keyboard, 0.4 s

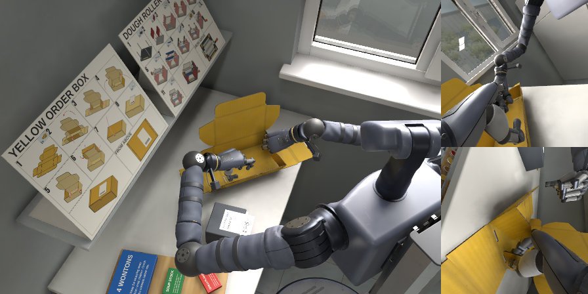R 193 1256 1080, -25 75 61, -88 8 -47, 0, tips 13 40 124, 20 52 126, 5 51 123, -13 48 122, -27 49 109. L 78 1190 900, 36 92 17, -83 39 -39, 21, tips 16 -22 108, 17 -71 107, 6 -44 72, -10 -40 64, -22 -39 59. Base. Camera 1286, 0 76 65, 100 0 0

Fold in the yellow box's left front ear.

L> d3 f22 s8 i2 e2 l4 z9 thumb 0 6 -1 index -1 -8 1 middle 0 0 2 ring 0 0 2
